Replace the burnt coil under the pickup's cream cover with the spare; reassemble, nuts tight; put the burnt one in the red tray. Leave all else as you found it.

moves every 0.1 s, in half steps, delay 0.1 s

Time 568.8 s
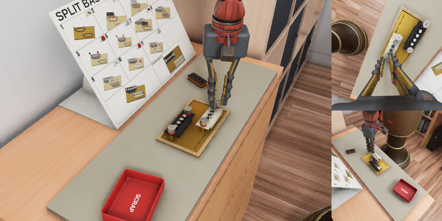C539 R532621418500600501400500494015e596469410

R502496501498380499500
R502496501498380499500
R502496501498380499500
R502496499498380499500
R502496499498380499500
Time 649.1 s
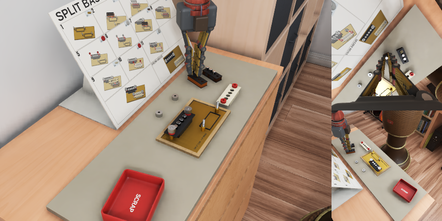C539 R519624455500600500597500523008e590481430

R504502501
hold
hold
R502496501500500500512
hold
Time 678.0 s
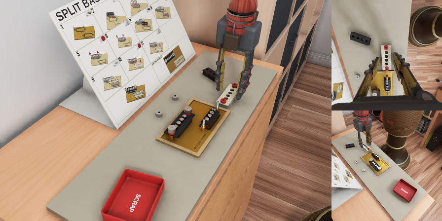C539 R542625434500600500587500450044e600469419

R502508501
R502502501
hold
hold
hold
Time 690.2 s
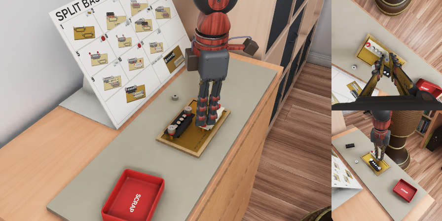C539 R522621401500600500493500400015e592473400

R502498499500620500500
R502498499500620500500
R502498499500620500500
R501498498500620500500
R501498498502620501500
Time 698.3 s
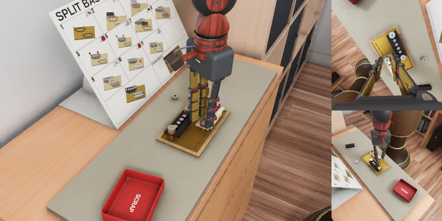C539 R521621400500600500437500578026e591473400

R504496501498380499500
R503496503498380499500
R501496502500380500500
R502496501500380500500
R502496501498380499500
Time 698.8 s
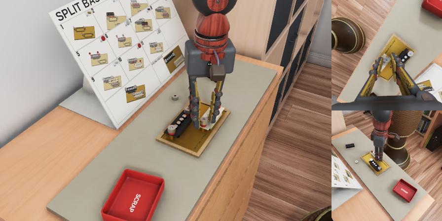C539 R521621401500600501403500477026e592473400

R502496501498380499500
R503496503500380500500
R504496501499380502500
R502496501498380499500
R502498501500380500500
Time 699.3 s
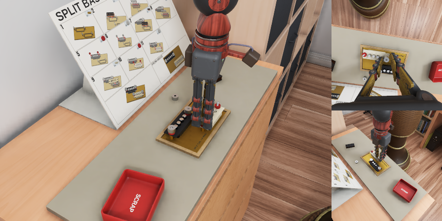C539 R522621400500600500478500402026e592473400

R502498501500380500500
R504496501500380500500
R502496501498380499500
R502496501498380499500
R501496502499380502500
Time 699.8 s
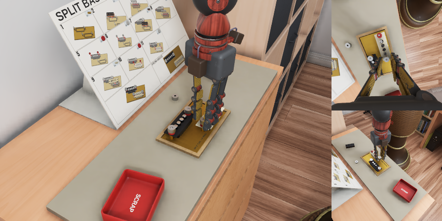C539 R522621400500600500578500438026e592473401

R501496502499380502500
R504496501500380500500
R502496501500380500483
R502496501498382499500
R504496501498390499500
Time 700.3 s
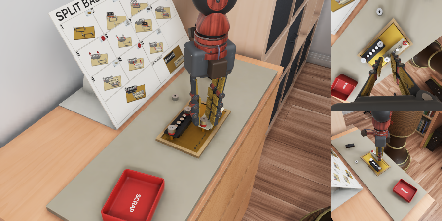C539 R521621401500600500590500544026e592473401

R504496501499430502500
R502496501499482502500
R502496501500546500500
R502496501500594500500
R502496501500616500500
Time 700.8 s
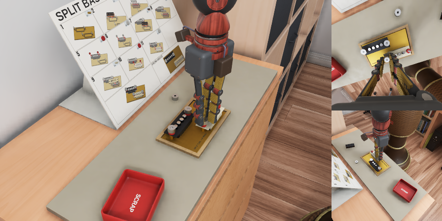C539 R521621401500600499581500558015e592473401

R502496501500620500500
R502496501500620500500
R502496501500620500500
R502496499500620500500
R502496499500620500500
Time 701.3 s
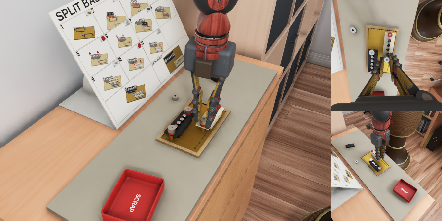C539 R521621401499600500588500453015e592473401

R502496499500620500500
R502496499500620500500
R502496499500620500500
R502496499500620500500
R502496499500620500500
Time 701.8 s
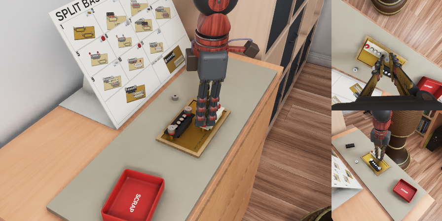C539 R522621401500600501485501401015e592473400

R502496499500620500500
R502496499500620500500
R502496501500620500500
R502496501500622500500
R502496501502622501500
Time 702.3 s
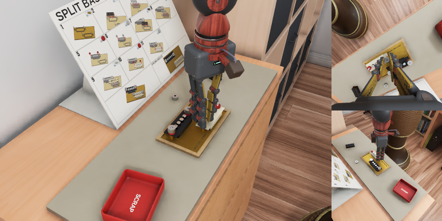C539 R522621401500600500408501460015e592473400

R500496500502620501500
R500496500500620500500
R502496501499620502500
R502496501501620502500
R502496501502620501500
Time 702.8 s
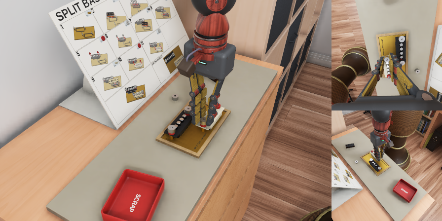C539 R522621401501600500432501574015e592474401

R502496501500610500511
R502496501499570502500
hold
hold
hold
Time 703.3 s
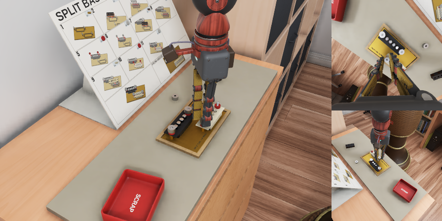C539 R522621401500600500479501598022e592474401

R502496501500500500500
R502496501500492500500
R504498501500450500500
R504498501500406500500
R504496501500386500500
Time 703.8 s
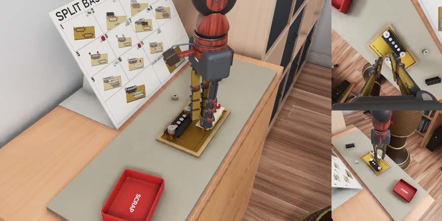C539 R522621400501600500446500584026e592474401

R501496502500382500500
R501496502500380500500
R502496501498380499500
R504496501498380499500
R503496503500380500500
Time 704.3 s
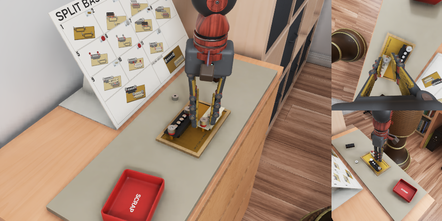C539 R521621400501600500400501500026e592474400

R502496501500380500500
R502496501498380499500
R502496501498380499500
R501496502500380500500
R502496501499380502500
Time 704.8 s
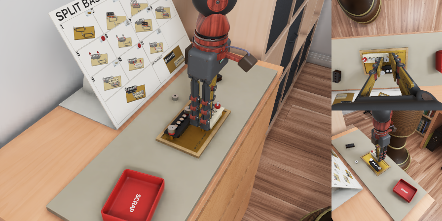C539 R521621401500600500457501410026e592474400

R504498501498380499500
R504496501498380499500
R502496501500380500500
R502496501499380502500
R502496501500380500500
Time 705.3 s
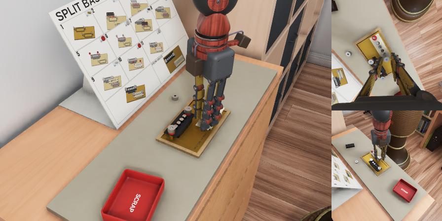C539 R522621400500600500562500422026e592473401

R501496502500380500500
R502496501498380499500
R504496501498380499500
R502496501499380502483
R502498501499380502500
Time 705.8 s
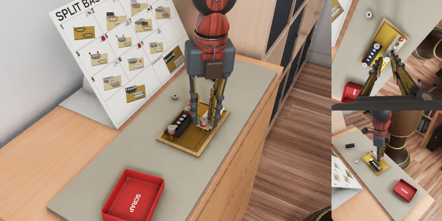C539 R521621401500600500597500522026e592474401

R504496501500390500500
R504496501500430500500
R502496501
hold
hold
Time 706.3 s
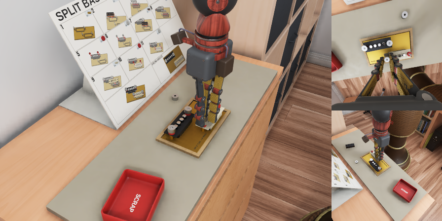C539 R522621400500600500564500577016e592474401

hold
hold
R501496502500548500500
R501496502500598500500
R502496501500618500500
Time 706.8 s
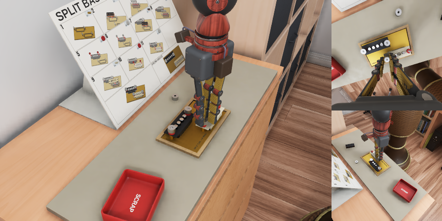C539 R522621400500600500587500549015e592474401

R502496501500620500500
R502496501502620501500
R504496501502620501500
R504496501500620500500
R504496501500620500500
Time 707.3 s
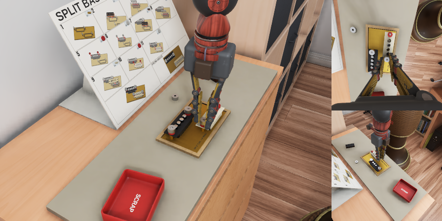C539 R521621401500600500588500453015e592474400

R504496501500620500500
R504496499500620500500
R504496499500620500500
R502496499500620500500
R502496499500620500500
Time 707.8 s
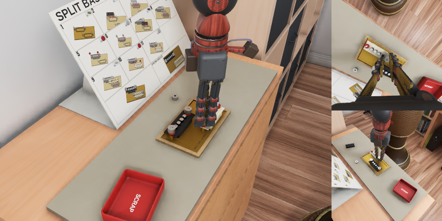C539 R521621401500600500496500400015e592474401

R502496499500620500500
R502496499502620501500
R502496499502622501500
R502496499500620500500
R501496498499620502500
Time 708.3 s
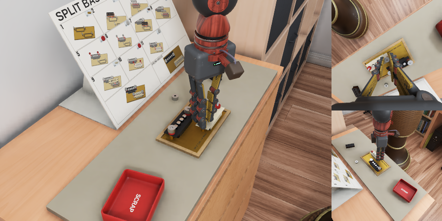C539 R522621401500600501408501461015e592474400

R501496498499620502500
R501496498499620502500
R500496500499620502500
R500496500500620500500
R500496500500620500500
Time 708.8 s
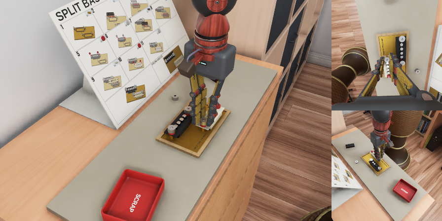C539 R522621401501600500424501565015e592474401

R500496500501612502511
R500496500501570502500
R500496500500526500500
Re488500499
hold
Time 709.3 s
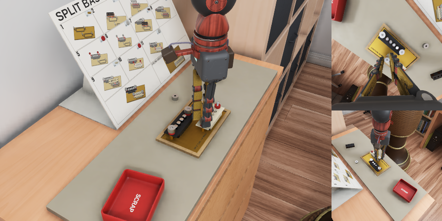C539 R521621400501600500480500598025e591474401

hold
R504496501499490502500
R504496501499450502500
R504496501500406500500
R502496501500384500500
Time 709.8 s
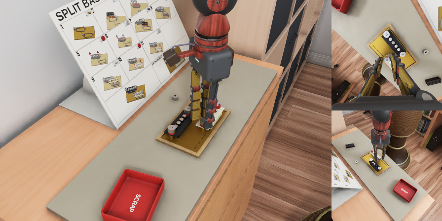C539 R522621400500600500446500584026e592473401

R501498502500380500500
R503498503500380500500
R504496501498380499500
R502496501498380499500
R502496501500380500500
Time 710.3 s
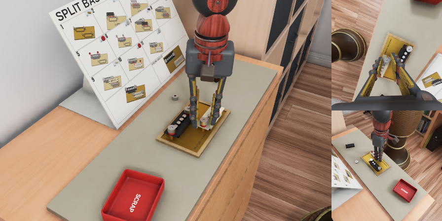C539 R522621400500600500400500499026e592473400

R502496501500380500500
R502496501500380500500
R503496503498380499500
R503496503498380499500
R501496502500380500500
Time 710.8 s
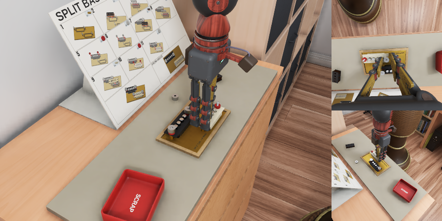C539 R522621401500600500457500410026e592473400

R502496501500380500500
R502496499500380500500
R502496501498380501500
R504498501498380499500
R503498503500380500500
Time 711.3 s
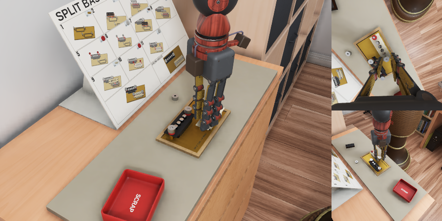C539 R522621401500600500571500430026e592473401

R502496501499380502500
R502496501499380502500
R502496501500380500500
R502496501500380500500
R502496501498380499500
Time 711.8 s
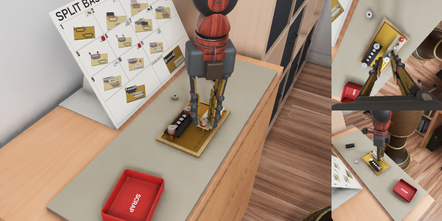C539 R521621401500600500597500523026e592473401

R504496501498380499481
R502496501500382500500
R502496501499390502500
R504496501499430502500
R504496501500482500500
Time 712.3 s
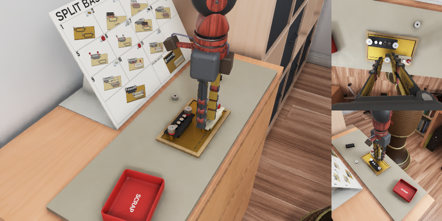C539 R521621400500600500529500596026e592474401

R502496501500538500500
R502496501500582500500
R502496501500608500500
R502496501500618500500
R502496501500620500500
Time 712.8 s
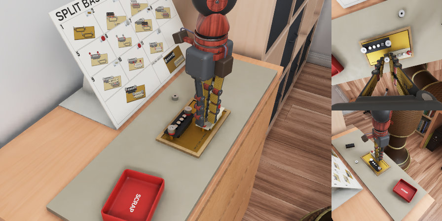C539 R522621401500600500577500564015e592474401

R502496501500620500500
R502496501500620500500
R502496501500620500500
R502496499502620501500
R502496499502620501500
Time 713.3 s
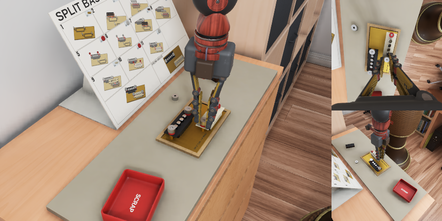C539 R521621401500600500591500458014e592474401

R502496499500620500500
R502496501499620502500
R502496499499620502500
R502496499500620500500
R502496499500620500500
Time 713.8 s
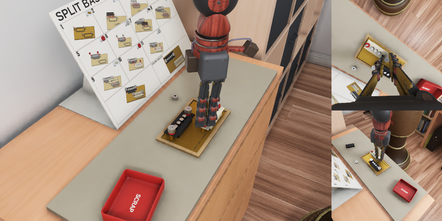C539 R522621401500600500502500400014e592473400

R502496499500620500500
R502496499500620500500
R502496501502622501500
R502496501502622501500
R500496500500620500500
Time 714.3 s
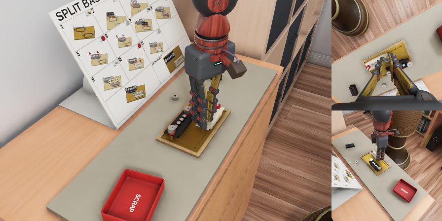C539 R522621401500600501407501464014e592474400

R500496500499616502500
R500496500499604502500
R501498502499564502500
R502496501500524500500
hold
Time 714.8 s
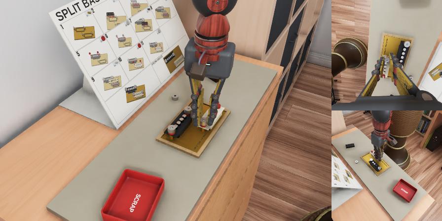C539 R522621401501600500406500533015e592474400

hold
R500496500500530500500
R500496500500554500500
R502496501499542502500
hold
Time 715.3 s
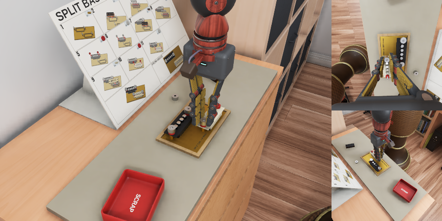C539 R522621401501600500417500556015e592474400

hold
R502496501500500500500
hold
hold
R502496501500500500511
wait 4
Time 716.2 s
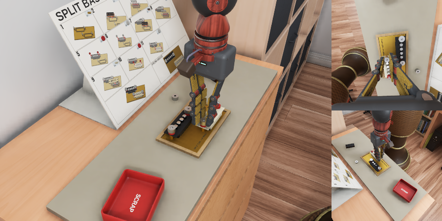C539 R522621401500600500418500557017e592474400

hold
hold
hold
R501486502
R502476501
R502468501
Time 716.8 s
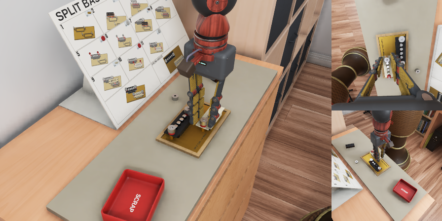C539 R521620401501600500418500557026e593472400

R503470503500494500500
R497480510500472500500
R493492519500448500500
R487496534498422499500
R481496547498404499500
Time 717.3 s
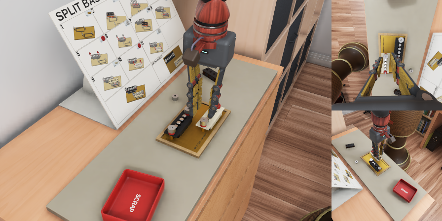C539 R520616403500600501406500533025e593471403

R477496552500396500500
R477496552500394500500
R479496552500394500500
R479498554499394502500
R477496554499394502500
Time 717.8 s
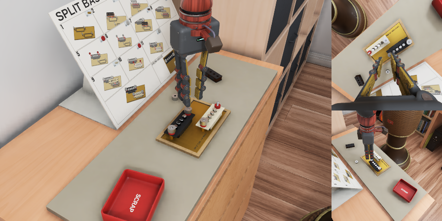C539 R514616416501600500414501449025e591474408

R477496552500394500500
R477496552500396500500
R479498548499398502500
R485504539499412502500
R491512526501432502500
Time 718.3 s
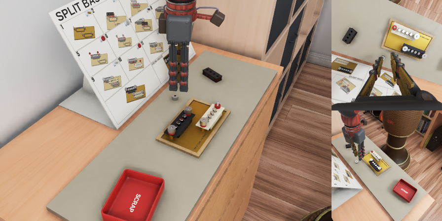C539 R508616430500600500494500400025e587478416

R496524514502462501500
R501534504
R504534499500498500500
R504524499
R502508501
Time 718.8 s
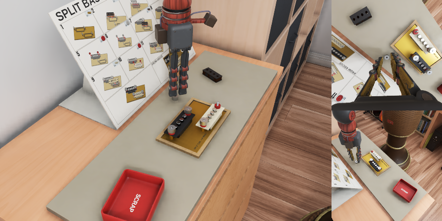C539 R506624433500600500527500404025e584485418

hold
hold
hold
R502504501
R502510501499500502483
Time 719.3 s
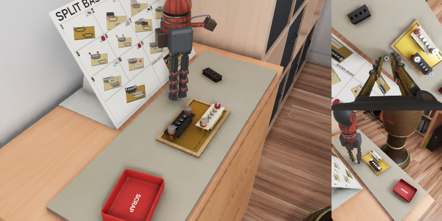C539 R506625433500600500527500404026e584485418

R502514501
R503510503500500500500
R504504501
hold
hold
